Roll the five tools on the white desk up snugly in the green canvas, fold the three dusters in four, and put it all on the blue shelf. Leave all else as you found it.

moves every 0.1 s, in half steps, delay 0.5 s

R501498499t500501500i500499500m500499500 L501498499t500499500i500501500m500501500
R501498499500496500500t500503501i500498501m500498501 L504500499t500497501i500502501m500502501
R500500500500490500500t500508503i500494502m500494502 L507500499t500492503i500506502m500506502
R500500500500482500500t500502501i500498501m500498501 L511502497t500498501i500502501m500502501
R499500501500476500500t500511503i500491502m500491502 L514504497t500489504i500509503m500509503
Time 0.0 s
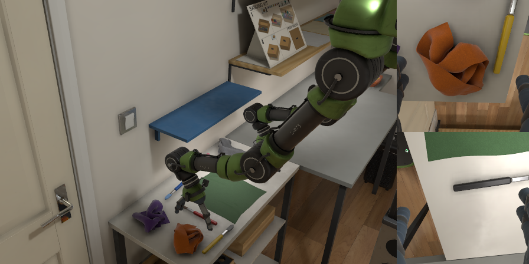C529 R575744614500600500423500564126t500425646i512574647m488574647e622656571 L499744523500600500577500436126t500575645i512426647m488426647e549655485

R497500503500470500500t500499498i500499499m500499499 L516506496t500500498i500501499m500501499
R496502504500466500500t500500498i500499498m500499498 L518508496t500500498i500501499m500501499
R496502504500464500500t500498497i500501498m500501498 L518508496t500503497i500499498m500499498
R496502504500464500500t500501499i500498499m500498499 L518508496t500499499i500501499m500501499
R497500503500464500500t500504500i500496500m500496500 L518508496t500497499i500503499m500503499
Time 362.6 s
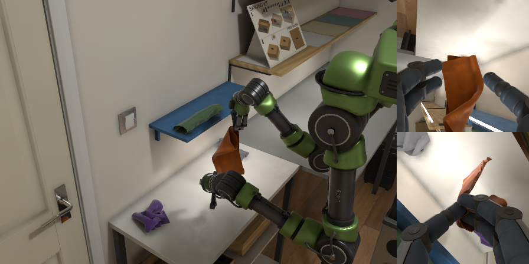C529 R539683587491597523533524409000t500495646i512503647m488504648e614689547 L522719539520564574403500526050t500534645i512468646m488467646e600698447

hold
hold
hold
R501498499499506501500 L507502504503496500500
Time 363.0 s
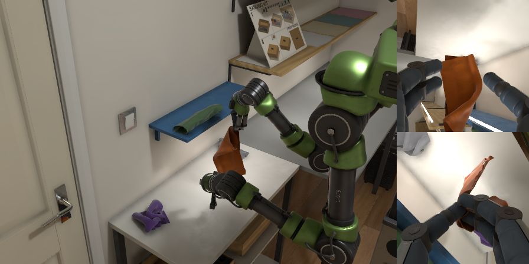C529 R539683587491597523533524409000t500495646i512503647m488504648e614689547 L522719539520564574403500526050t500534645i512468646m488467646e600698447

R499500499497510506500 L514504509506494500500
R496500496494516511500 L524510516507488499500t500499500m500501500
R493500496493522515500 L531512520508484500500m500500501
R493500496491526517500 L534514523511482500500t500496500i500503500m500503500
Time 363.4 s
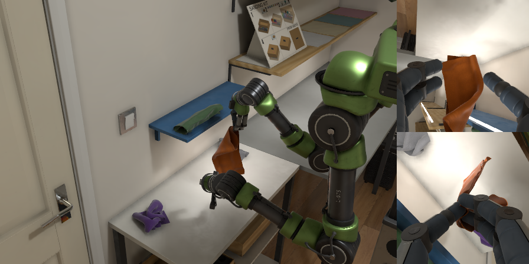C529 R539683587491597523533524409000t500495646i512503647m488504648e614689547 L522719539520564574403500526050t500534645i512468646m488467646e600698447

R493500496491526517500 L535514525511480500500t500499500i500502500m500502500
R492500494491526517500 L536516526513480499500t500497500i500503500m500503500
R492500494491528517500 L536516526513480499500t500499500i500501500m500501500
R490500496491528517500 L536516526513480499500t500499500
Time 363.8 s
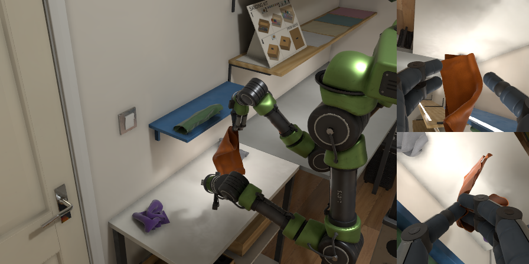C529 R538683586489597521526523406000t500495646i512503647m488503648e614689547 L524720541517561577402500521049t500533645i512468646m488468646e602698444

R490500496490528518500 L536514526511480500500
R492500494490528518500 L538514527513480502500
R492502494490528518500 L539514526514480500500
R492502494491528517500 L539514526514480500500t500496499i500503499m500503499
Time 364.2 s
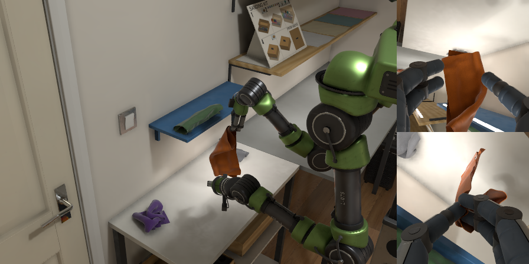C529 R536683586483597519510520403000t500495646i512503647m488503648e613689548 L529723545508557582401499510044t500531645i512470646m488470647e605696438

R492502494491526517500 L538514527514480500500t500499500i500502500m500502500
R492500494491526517500 L538514527513480499500t500497500i500502500m500503500
R492500494491526517500 L535514527513482499500t500501501i500499501m500499501
R493500496493524515500 L531510523511484500500i500500501m500500501
